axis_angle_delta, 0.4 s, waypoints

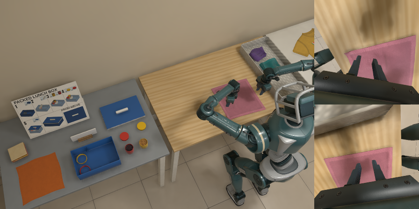R 403 -113 894, 0 0 -100, -100 1 0, 32. L 407 146 894, 0 0 -100, 87 -50 0, 33. Base. Camera -409 993 2601, 49 -19 -85, -38 -93 -1

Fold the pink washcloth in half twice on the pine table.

right position: 5.3 -0.1 1.5; rotation: 0.14 -0.26 0.96 1.2; gripper: 2.9
left position: 4.7 -0.3 1.5; rotation: 0.00 -0.01 1.00 30.2; gripper: 3.0
base: 0.0 0.0 0.0
